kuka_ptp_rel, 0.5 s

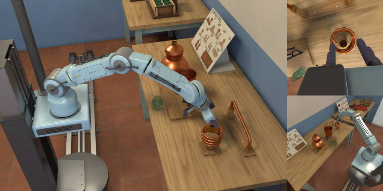R joints 25 59 -6 56 16 47 -57, 755 -316 175, 50 -1 -86, -1 -100 0, 50. Torso joints 490. Base. Camera 327 -1340 1176, 9 78 -62, 99 -16 -6

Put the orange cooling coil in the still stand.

PTP_REL {A1 0.85, A2 2.55, A3 1.28, A4 0.99, A5 1.56, A6 -4.07, A7 -0.27}
